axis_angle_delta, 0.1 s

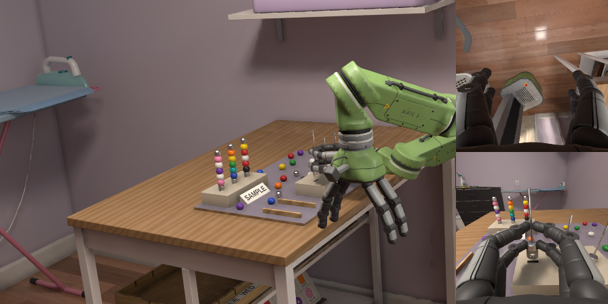R 543 -180 106, 91 -41 -4, -42 -91 -1, 1, tips 18 -9 145, 18 7 145, -18 14 146, -18 -14 146. L 408 435 157, 0 0 -100, 84 -54 0, 126, tips 18 74 147, 18 -74 147, -18 -74 147, -18 74 147. Base. Camera 350 1729 676, 21 -94 -27, -98 -19 -11

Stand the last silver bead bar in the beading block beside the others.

right position: 0.0 -0.1 -0.9; rotation: 0.85 -0.09 0.52 0.8; gripper: 0.0; thumb: 0.0 0.0 -0.1; index: 0.0 -0.1 -0.1; middle: 0.0 -0.6 -0.3; ring: 0.0 0.7 -0.3
left position: 0.0 0.0 0.0
base: 0.0 0.0 0.0
